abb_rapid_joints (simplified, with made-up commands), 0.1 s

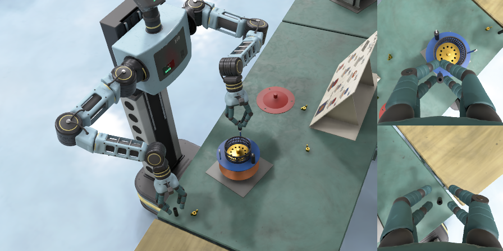R joints 72 98 -90 124 -121 63 -21, 410 -454 893, 34 -22 -91, -54 -84 0, 30, tips 18 -23 131, 19 24 131, -19 23 131, -19 -23 131. L joints 81 12 -74 97 -113 86 -51, 476 -87 1017, 30 -28 -91, -68 -74 0, 0, tips 19 6 130, 19 -8 130, -19 -13 131, -19 13 131. Torso joints 693. Base. Camera 1097 -1034 2292, -46 49 -74, 81 57 -13
T_ROB_R: MoveAbsJ [71.9,98.0,-90.0,124.0,-121.4,63.0,-21.4], v10, fine, tool0;
T_ROB_R: g_MoveTo 30.1;
T_ROB_R: Set_thumb [18.5,-22.8,131.3];
T_ROB_R: Set_index [18.6,23.5,131.3];
T_ROB_R: Set_middle [-18.6,22.8,131.0];
T_ROB_R: Set_ring [-18.6,-23.3,131.0];
T_ROB_L: MoveAbsJ [80.8,11.9,-74.2,96.7,-112.9,85.6,-51.3], v10, fine, tool0;
T_ROB_L: g_MoveTo 0.0;
T_ROB_L: Set_thumb [18.7,5.7,130.5];
T_ROB_L: Set_index [18.6,-7.6,130.1];
T_ROB_L: Set_middle [-18.6,-13.3,131.3];
T_ROB_L: Set_ring [-18.6,13.5,131.4];
Set_torso [692.9];
Set_base [0.0,0.0,0.0];

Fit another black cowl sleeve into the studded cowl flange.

T_ROB_R: g_MoveTo 30.3;
T_ROB_R: Set_index [18.6,24.0,131.3];
T_ROB_R: Set_middle [-18.6,22.9,131.0];
T_ROB_R: Set_ring [-18.6,-23.4,130.9];
T_ROB_L: MoveAbsJ [79.6,12.1,-75.3,96.8,-114.0,84.2,-51.2], v50, fine, tool0;
T_ROB_L: Set_thumb [18.7,4.2,129.8];
T_ROB_L: Set_index [18.6,-3.9,128.8];
T_ROB_L: Set_middle [-18.6,-7.4,129.2];
T_ROB_L: Set_ring [-18.6,6.9,129.3];
